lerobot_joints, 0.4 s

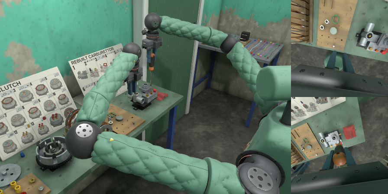R joints 114 39 -88 92 109 -106 -116, 783 -181 1116, 0 0 -100, -14 -99 0, 31. L joints 104 32 -82 101 -75 102 -109, 733 44 1027, 0 0 -100, 0 -100 0, 21. Torso joints 451. Base. Camera 49 835 1626, 52 -68 -52, -79 -61 2
{"right_j1.pos": 114.0, "right_j2.pos": 39.1, "right_j3.pos": -87.9, "right_j4.pos": 92.0, "right_j5.pos": 109.3, "right_j6.pos": -106.0, "right_j7.pos": -116.1, "right_grip.pos": 28, "left_j1.pos": 104.1, "left_j2.pos": 31.6, "left_j3.pos": -81.7, "left_j4.pos": 100.8, "left_j5.pos": -75.4, "left_j6.pos": 102.5, "left_j7.pos": -108.6, "left_grip.pos": 19, "t1.pos": 450.9, "forward.pos": 0.0, "left.pos": 0.0, "turn_left.pos": 0.0}

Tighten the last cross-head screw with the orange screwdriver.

{"right_j1.pos": 113.7, "right_j2.pos": 39.2, "right_j3.pos": -87.9, "right_j4.pos": 92.2, "right_j5.pos": 109.1, "right_j6.pos": -105.8, "right_j7.pos": -115.9, "right_grip.pos": 0, "left_j1.pos": 104.1, "left_j2.pos": 31.6, "left_j3.pos": -81.7, "left_j4.pos": 100.8, "left_j5.pos": -75.4, "left_j6.pos": 102.5, "left_j7.pos": -108.6, "left_grip.pos": 19, "t1.pos": 450.8, "forward.pos": 0.0, "left.pos": 0.0, "turn_left.pos": 0.0}
